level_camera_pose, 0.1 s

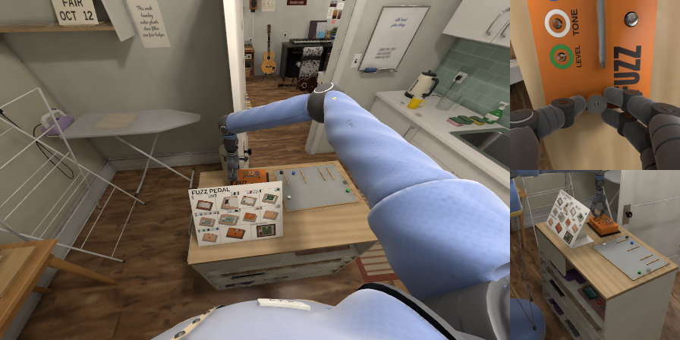R -123 787 693, 0 100 0, -10 0 -100, 20, tips 0 -23 175, 15 20 177, -15 19 177. Base. Camera 868, 0 73 68, 100 0 0
R469697423500600500490500400020t500500500i500500500m500500500 B500500500

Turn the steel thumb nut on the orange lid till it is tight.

R469697423500600500535500406019t500502500i500498500m500498500
